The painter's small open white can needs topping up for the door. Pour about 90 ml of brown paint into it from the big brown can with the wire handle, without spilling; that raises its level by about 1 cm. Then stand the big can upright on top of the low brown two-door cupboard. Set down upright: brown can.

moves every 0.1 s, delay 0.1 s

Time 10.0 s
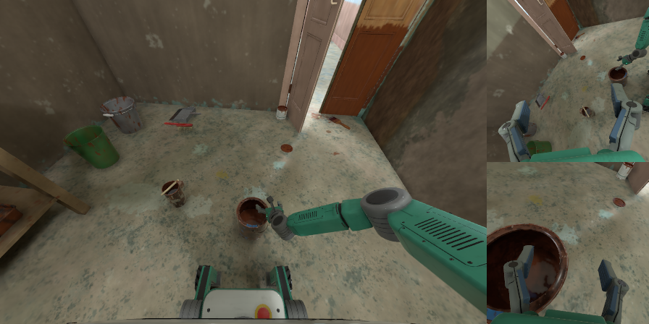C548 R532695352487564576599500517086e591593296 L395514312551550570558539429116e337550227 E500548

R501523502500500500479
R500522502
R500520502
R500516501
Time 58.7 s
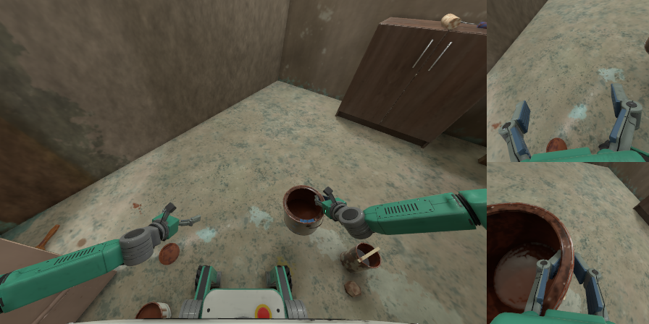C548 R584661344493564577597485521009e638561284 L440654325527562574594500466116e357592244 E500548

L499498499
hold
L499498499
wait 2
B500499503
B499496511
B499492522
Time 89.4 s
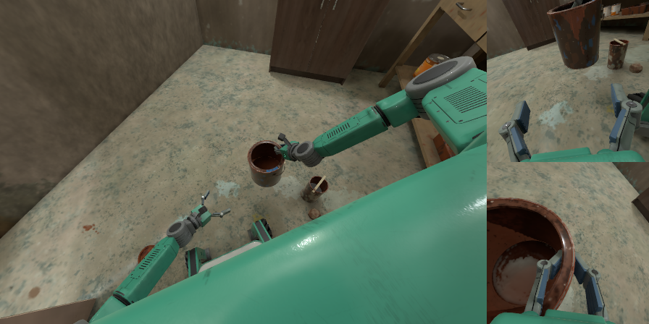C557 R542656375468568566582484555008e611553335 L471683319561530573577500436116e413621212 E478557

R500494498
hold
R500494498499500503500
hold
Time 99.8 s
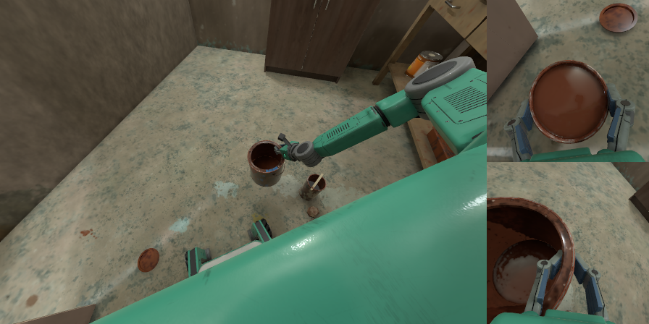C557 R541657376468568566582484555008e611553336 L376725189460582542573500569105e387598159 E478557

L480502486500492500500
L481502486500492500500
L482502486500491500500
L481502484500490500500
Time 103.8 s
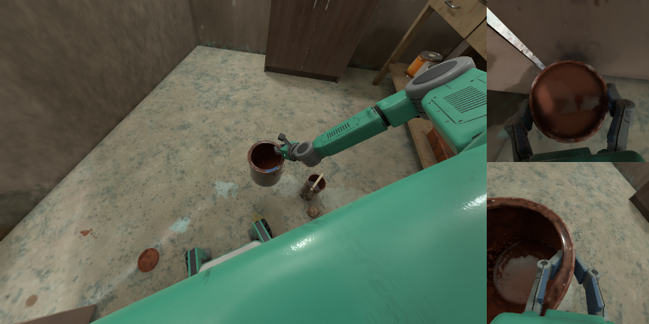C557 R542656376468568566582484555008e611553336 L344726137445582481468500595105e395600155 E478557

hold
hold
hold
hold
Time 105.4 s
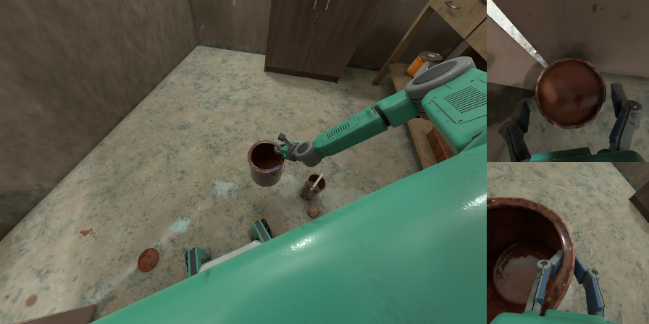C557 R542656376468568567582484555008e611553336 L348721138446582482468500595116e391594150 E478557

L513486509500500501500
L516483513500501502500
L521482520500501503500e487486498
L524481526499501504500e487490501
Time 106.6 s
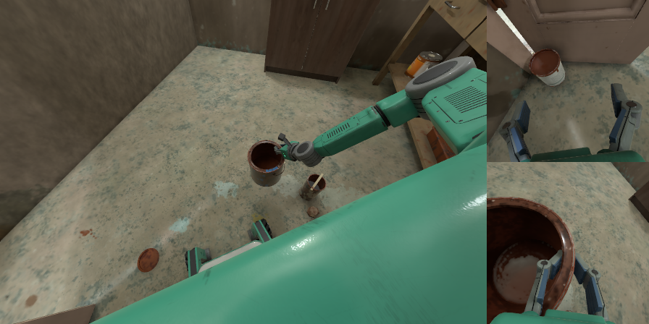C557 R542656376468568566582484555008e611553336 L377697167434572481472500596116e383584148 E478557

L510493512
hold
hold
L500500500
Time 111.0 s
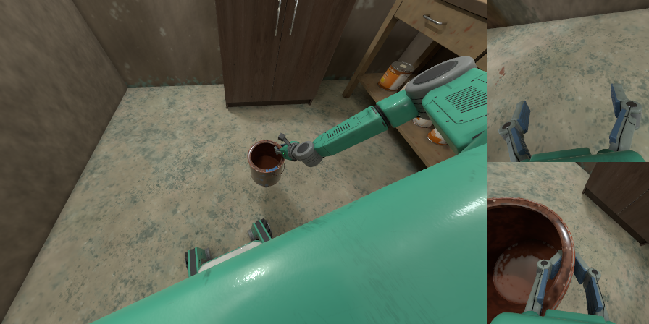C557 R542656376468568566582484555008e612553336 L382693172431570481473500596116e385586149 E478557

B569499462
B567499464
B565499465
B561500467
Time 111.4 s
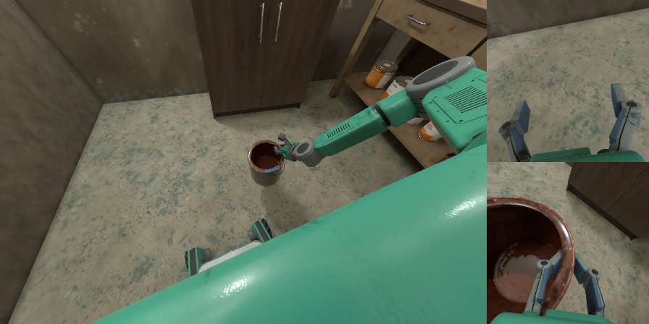C557 R542656376468568566582484555008e612553336 L382693172431570481473500596116e385586149 E478557

B557500469
B552500472
B547500474
B542500477
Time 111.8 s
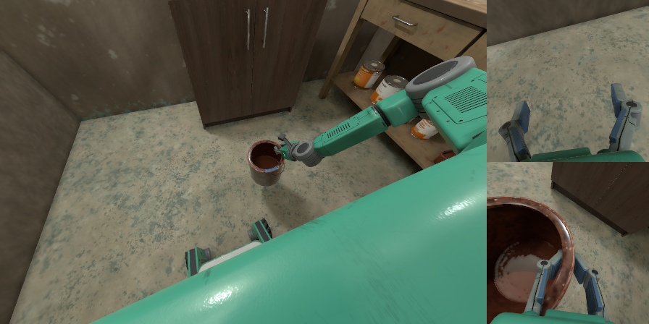C557 R542656376468568566582484555008e612553335 L382693172431570480473500596116e385586148 E478557

B536500481
B530500484
B523500487
B516500491
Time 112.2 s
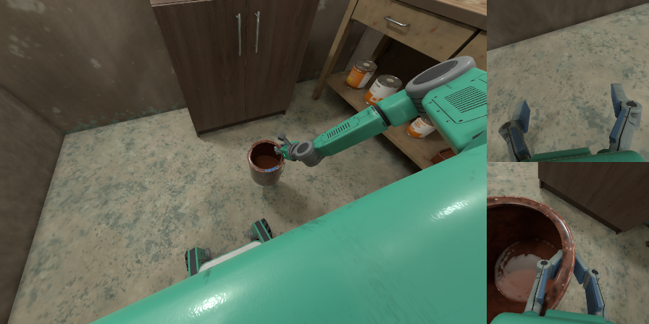C557 R542656376468568566582484555008e611553336 L382693172431570480473500596116e385586148 E478557

B509500495
hold
hold
hold
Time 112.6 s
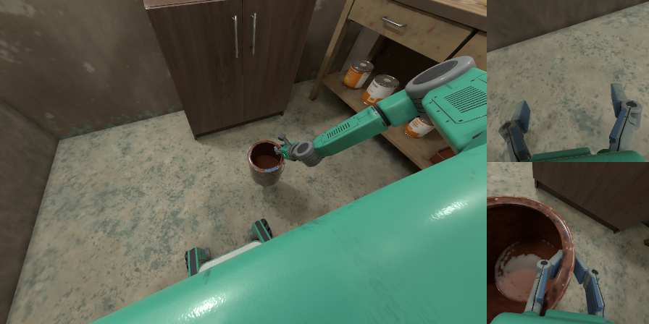C557 R542656376468568566582484555008e611553336 L382693172431570480473500596116e384586148 E478557

hold
hold
hold
R501493498 L500498500
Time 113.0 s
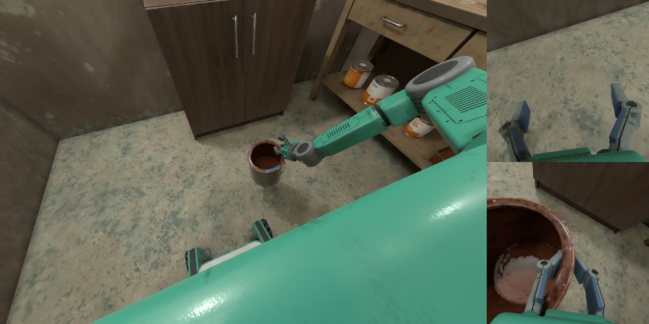C557 R542656376468568566582484556008e611553336 L382693172431570481473500596116e384586149 E478557

R501490498e501493500 L500495500e500496500
R500486499e500489500 L500491499e500492500
R499483499e501487499 L500489499e501488501
R500480499e503485498 L500486500e501486501
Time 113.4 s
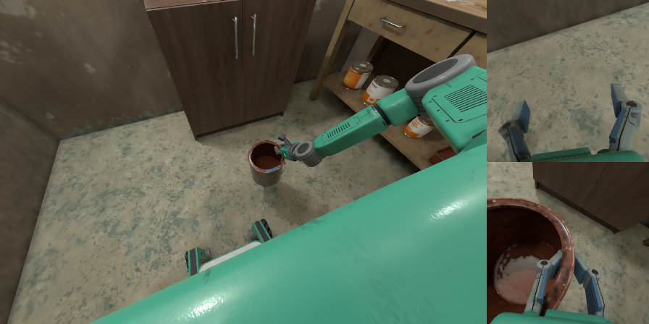C557 R542656376468568567582484556008e611552336 L382693172431570481473500596116e384586148 E478557

R500477498e503482498 L500483500e500483500
R500474498e504480498 L500479500e499480500
R500471498e505477498 L499476499e499478500
R500468499e505475498 L500474499e498476499
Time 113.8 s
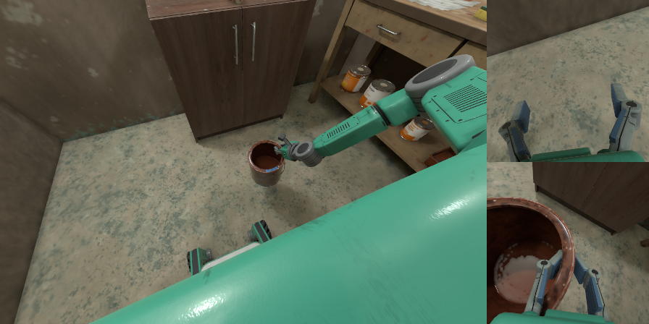C557 R542656376468568567582484555008e611552336 L382693172431570481473500596116e384586149 E478557

R500470498e505477498 L500476499e498478500
R500472498e504479498 L500478500e499479500
R500475498e503480498 L499480500e500480500
R500475498e503480499 L499480499e500480500
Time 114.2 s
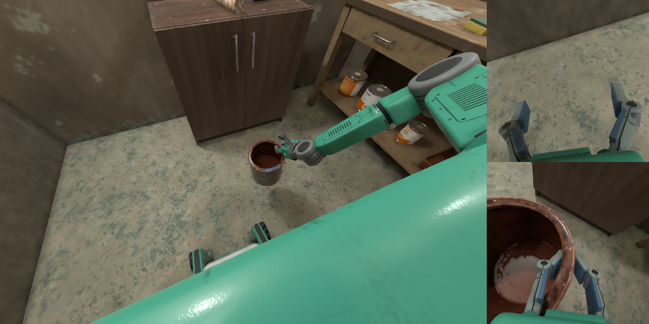C557 R542654376468568567582484555008e612551336 L382691172431570481473500596116e383585148 E478557

R500476498e502481499 L500481499e500482501
R499475498e503480498 L500480500e500481501
R499473498e503479498 L500479500e500480500
R500474498e503479498 L500480499e500480500
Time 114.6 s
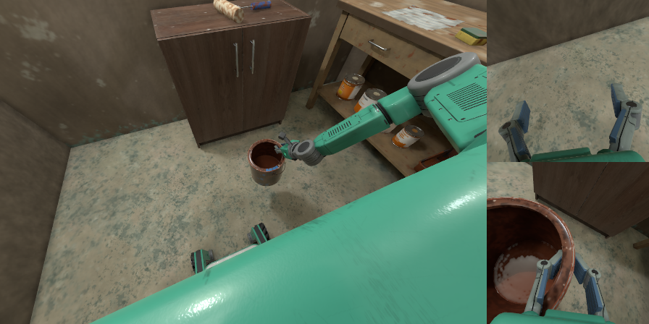C557 R542655376468568566582484555008e611551336 L382691172431570481473500596116e383585148 E478557

R500475498e503480498 L500481499e501481500
R500476498e503481498 L500481499e501481500
R500475498e503481498 L500481499e501481500
R500474498e504479498 L500479499e499480500
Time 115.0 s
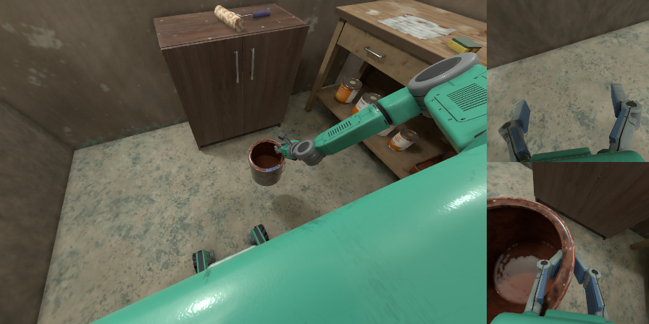C557 R542655376468568567582484555008e611551336 L382692172431570481473500596116e384585148 E478557

R500475498e503480498 L500480500e500481501
R500474498e503479498 L500479500e500480501
R500474498e503479498 L500479499e500480500
R500474498e503479498 L500480499e500480500
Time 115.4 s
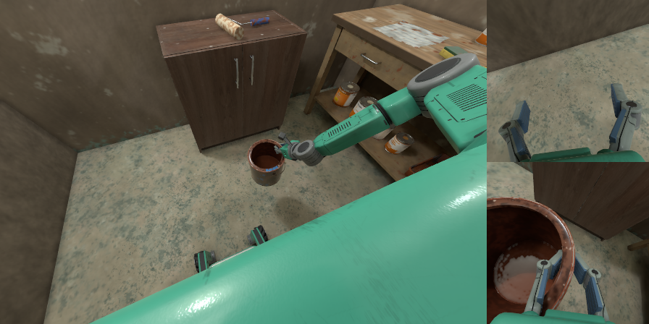C557 R542655376468568566582484555008e611551336 L382692172431570481473500596116e384585148 E478557

R500475498e503479498 L499480499e500480500
R500474498e503479498 L499480499e500480500
R500474498e503480498 L500480499e500481500
R500475498e503480498 L500480499e500481501
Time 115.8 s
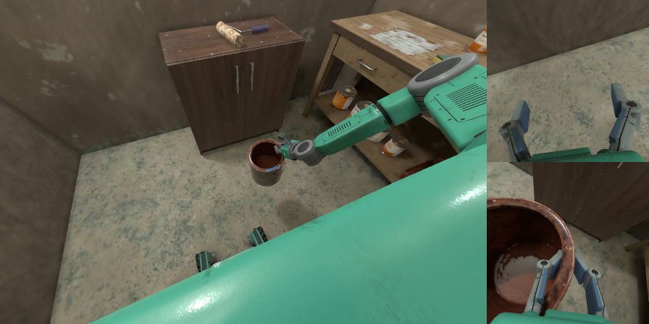C557 R542655376468568566582484555008e611551336 L382692172431570481473500596116e384585148 E478557

R500473498e503479498 L500479499e500480500
R500473498e503479498 L500479500e500480500
R500475498e503480498 L500480499e500481500
R500476498e503481498 L500481499e500481501
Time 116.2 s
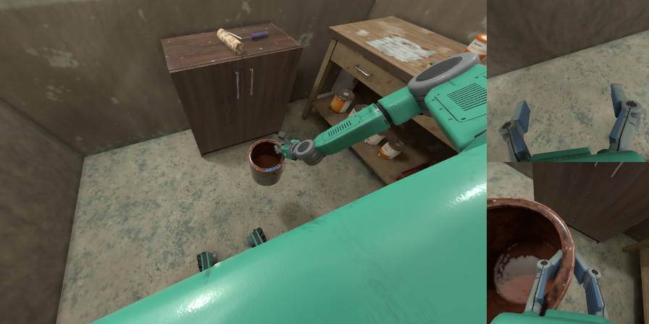C557 R542654376468568567582484555008e611551336 L382691172431570481473500596116e383585148 E478557

R500475498e503480498 L500480499e500480501
R500473498e503478499 L500479499e500479500
R500473497e503478499 L500479499e500480500
R500475497e503480498 L499481499e501481500
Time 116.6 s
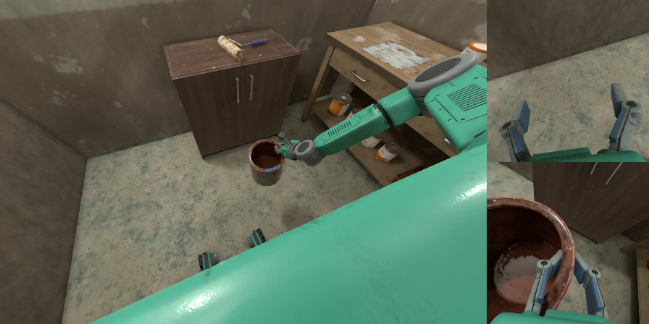C557 R542655376468568567582484555008e611551336 L382692172431570481473500596116e383585148 E478557

R500474498e503480498 L499480499e500480500
R500474498e503480498 L500479499e500480500
R500474498e503479498 L500479499e500480500
R500475497e503480498 L500480499e500480501
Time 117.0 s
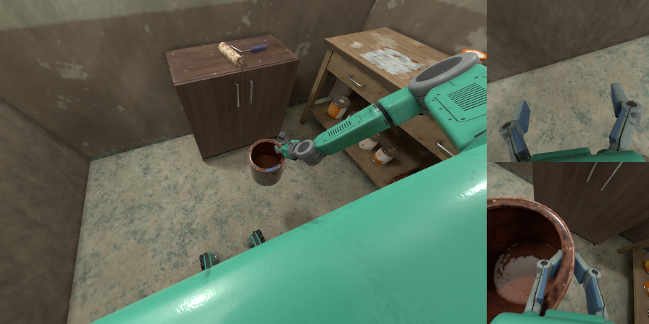C557 R542654376468568567582484555008e611551336 L382691172431570481473500596116e384585148 E478557

R500474498e503479498 L500480499e500480501
R499473498e503479499 L500479499e500479500
R499473498e503479499 L500479499e500480500
R500475497e503480499 L499480499e500481500
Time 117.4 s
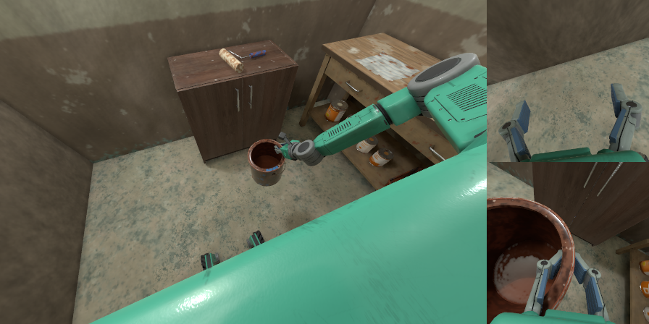C557 R542655376468568566582484555008e611551336 L382692172431570481473500596116e384585148 E478557

R500477497e503482498 L499482499e501482501
R500480497e501483499 L500485499e503484501
R500483498e500486499 L500488499e503487501
R500487498e500493499 L500492499e501492501
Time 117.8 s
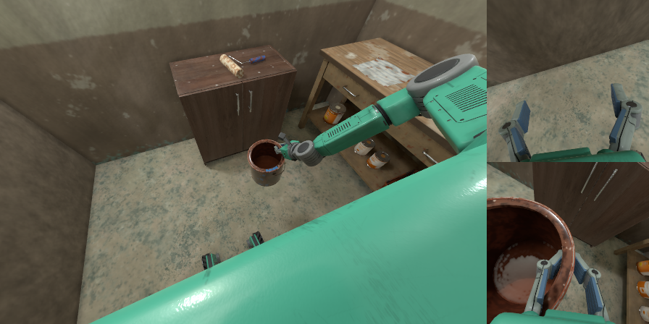C557 R542656376468568567582484555008e611552336 L382693172431570481473500596116e384586148 E478557

R500489498e501497499 L500495499e500496501
Re502500499
hold
hold
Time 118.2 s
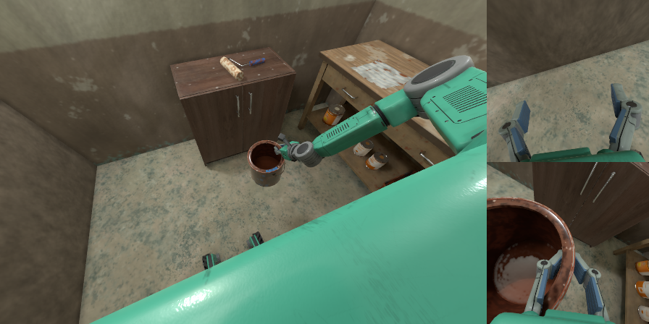C557 R542656376468568567582484555008e610553336 L382693172431570481473500596116e385587148 E478557

hold
hold
R496486498 L498498506500503500500
R491477498 L497496515500507500500
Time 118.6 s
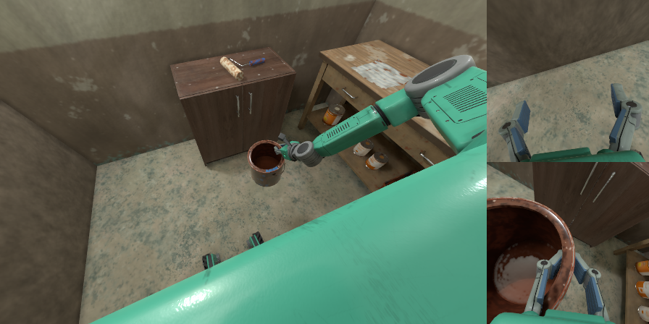C557 R542656376468568566582484556008e611552336 L382693172431570481473500596116e384587148 E478557

R484465499 L494494525500512500500
R480458499498499503500 L493492532500515500500
R477453500e501475503 L493491538500517500500
R477452500499499503500e498478504 L494491540500518499500e490498509
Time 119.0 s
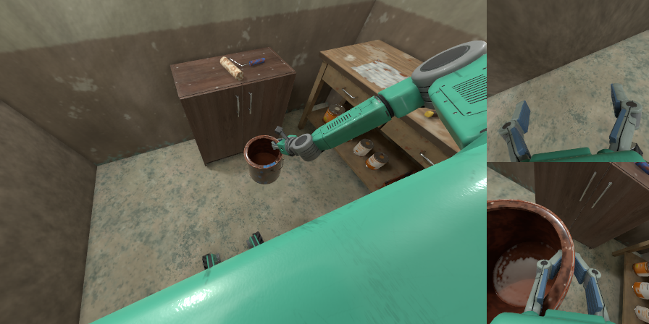C557 R536645376468568566581484556008e610545337 L380691183429570492489500599116e381586151 E478557

R477452500e499476502 L495491540500519499500
R477451500499498503500e495476503 L496491540501519500500
R478452499e494476503 L499491539501519500500e494499507
R477451500e493476503 L500490539501519500500e489497511
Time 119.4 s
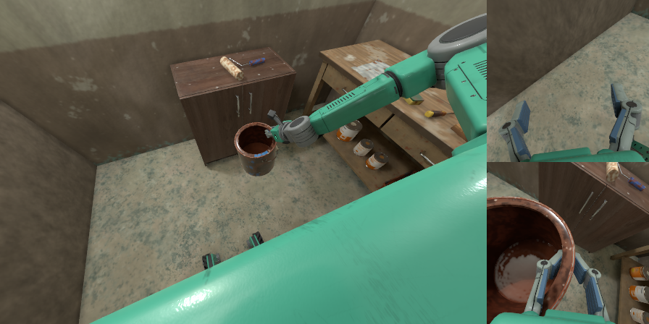C557 R526626377468568566581483557008e608534339 L378687201430570511516500599116e377585155 E478557

R478452500e492476502 L503490538500518500500e487498514
R478452500499498504500e491475502 L504490538500518500500e489498512
R478452500e491474501 L505491537501519499500e491498510
R479452499e490475500 L507491536501519499500e494498505
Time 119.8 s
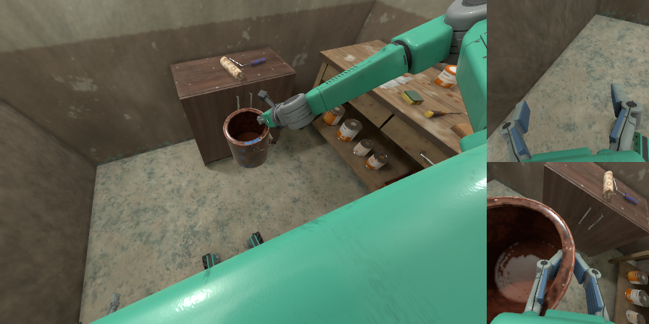C557 R517608378467568566580484558008e604522340 L379684218435570530543501590116e373585160 E478557

R479453499498499503500e489475500 L509490535500518500500e490499511
R480454499e489476499 L510490534500518500500e488498514
R484463499499499503500e491482499 L510490534501519500500e490497512
R490473499e494489499 L513490532501519499500e492498510
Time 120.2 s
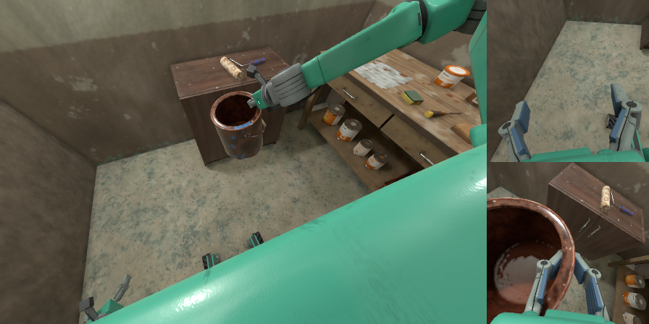C557 R507590379466568565580484559008e599510340 L383680234446570547566501575116e369584165 E478557

R496484499e498496498 L514489531500519499500
L515489530500519500500
L516490528500518500500
L517490527500518499500
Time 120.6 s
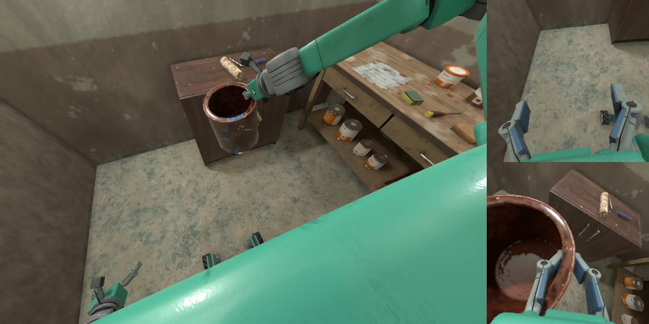C557 R504584379465567565579484559008e598507340 L389676249462570560585501553116e366583169 E478557

L517490525500518499500
L516490522501517500500
L513492516500513500500
L509494511500509500500
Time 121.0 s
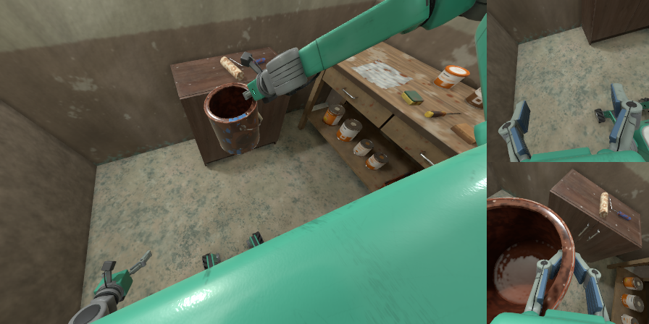C557 R504584379465567565579484559008e598507340 L396673260479571568596500529116e363582174 E478557

L505496505500505499500
hold
R501494497
hold
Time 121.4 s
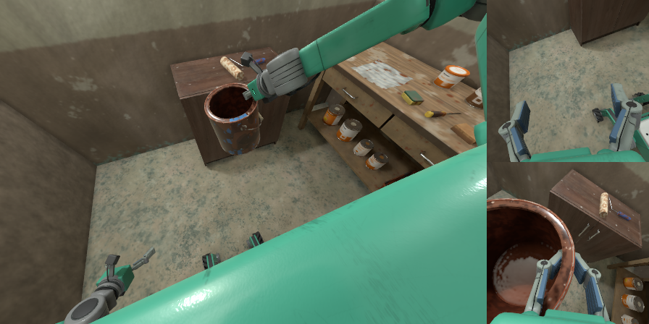C557 R504584379465567565579484559008e598507340 L398672263486571569598500521116e361581176 E478557

hold
hold
R501495497
R502495496 L501498498
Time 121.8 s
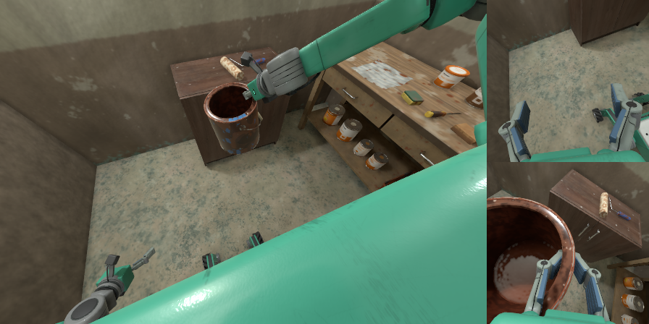C557 R504584379465567565579484559008e598507339 L398672263486571569598500521116e361581176 E478557

hold
hold
hold
E508491
